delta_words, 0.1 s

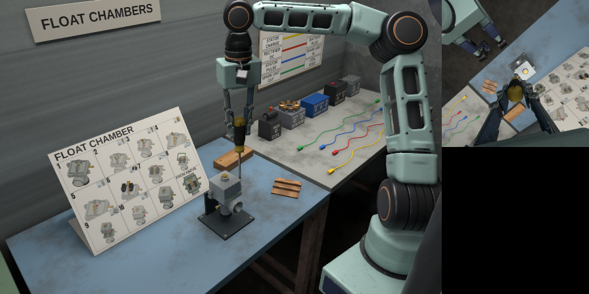R 36 411 776, 1 100 0, -95 1 -31, 31. Base. Camera 719, -1 52 86, 100 3 0

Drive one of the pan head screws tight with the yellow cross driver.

R left 1 down 7 near 1 tipaway 0 close 9
